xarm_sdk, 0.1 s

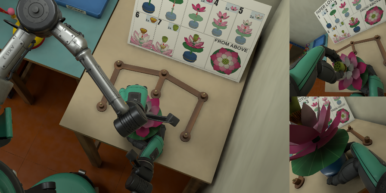R 442 245 28, -28 80 -53, 94 33 0, 84, tips 16 -3 124, 24 96 126, 6 95 125, -10 43 56, -22 42 51. L 438 253 209, -1 0 -100, -23 -97 1, 23, tips 15 -28 124, 24 -66 125, 6 -66 125, -10 -40 60, -21 -40 55. Base. Camera 378 -141 1343, 7 35 -93, 99 -17 1
right.set_servo_cartesian([441.8, 245.2, 27.8, -179.8, -58.1, 109.1])
right.set_gripper_position(744)
right.move_thumb(16.3, -3.5, 124.2)
right.move_index(24.4, 95.7, 125.5)
right.move_middle(5.9, 95.5, 125.3)
right.move_ring(-10.0, 42.9, 55.6)
right.move_little(-22.0, 41.7, 50.5)
left.set_servo_cartesian([438.3, 253.0, 209.0, 179.7, 0.3, -13.2])
left.set_gripper_position(207)
left.move_thumb(15.2, -27.9, 124.0)
left.move_index(23.7, -66.3, 124.9)
left.move_middle(6.3, -66.4, 125.1)
left.move_ring(-10.0, -40.0, 60.4)
left.move_little(-20.8, -39.8, 54.9)
base.move(0.0, 0.0, 0.0)

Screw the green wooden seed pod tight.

right.set_servo_cartesian([441.1, 245.0, 25.5, -179.8, -58.0, 109.1])
right.set_gripper_position(611)
right.move_thumb(14.8, 20.5, 125.2)
right.move_index(23.5, 84.3, 126.8)
right.move_middle(5.7, 83.7, 124.6)
right.move_ring(-10.3, 42.3, 55.9)
right.move_little(-21.5, 41.3, 50.8)
left.set_servo_cartesian([438.0, 253.7, 208.7, 179.8, -0.2, -42.7])
left.set_gripper_position(76)
left.move_thumb(17.2, -48.3, 117.5)
left.move_index(22.7, -56.2, 122.4)
left.move_middle(5.6, -55.3, 121.1)
left.move_ring(-10.0, -41.0, 57.7)
left.move_little(-20.9, -39.4, 53.6)
base.move(0.0, 0.2, 0.0)
